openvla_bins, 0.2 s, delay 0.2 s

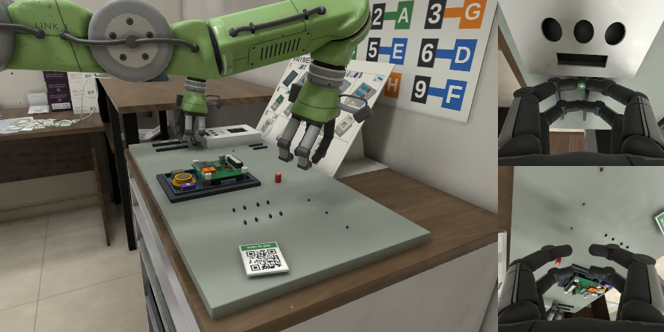R 97 -6 621, -17 87 45, -55 30 -78, 21, tips 18 -19 130, 18 18 130, -18 19 131, -18 -19 131. L -177 -66 967, -19 94 28, 45 33 -83, 9, tips 18 13 130, 18 -12 130, -18 -6 130, -18 6 130. Base. Camera 1184, 1 -93 -36

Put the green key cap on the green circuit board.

128 128 128 128 128 128 42 128 128 128 128 128 128 128 128 128 128 128 128 133 115 112 128 123 126 0 128 128 128 128 128 128 128 128 128 128 128 128 128 128 128
